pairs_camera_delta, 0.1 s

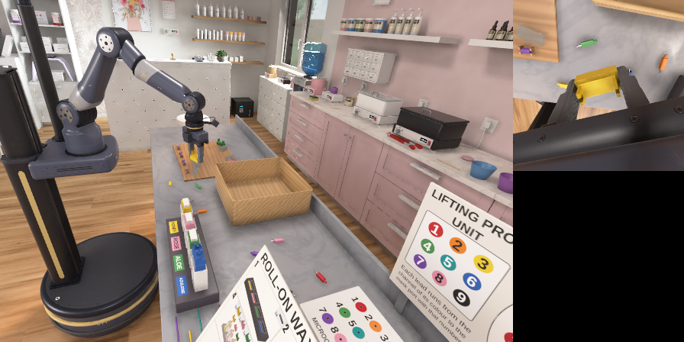R -245 -56 1092, -7 88 48, 71 38 -59, 49. Base. Camera 645, 7 -88 -47

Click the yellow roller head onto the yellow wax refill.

position x=+4 y=+24 z=-58 rotation rx=-0.9 ry=+6.0 rz=+3.5 grip=-11
